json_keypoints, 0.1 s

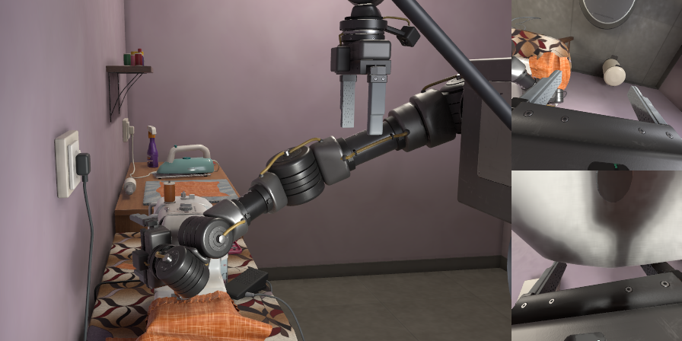R 741 -366 943, 41 -91 -1, -4 0 -100, 108. L 388 -21 1224, 0 0 -100, 0 100 0, 110. Camera 689 804 1293, -16 -97 -16, -99 17 0
{"right": {"points": [691.6, -257.0, 944.6, 743.5, -366.2, 1007.1, 738.5, -366.6, 878.7]}, "left": {"points": [388.5, -20.6, 1343.8, 388.3, 44.5, 1223.8, 388.3, -85.5, 1223.8]}}

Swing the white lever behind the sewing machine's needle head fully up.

{"right": {"points": [690.9, -257.0, 965.6, 742.6, -365.9, 1028.5, 737.8, -366.9, 900.6]}, "left": {"points": [386.7, -20.5, 1344.3, 386.7, 44.5, 1224.3, 386.7, -85.5, 1224.3]}}
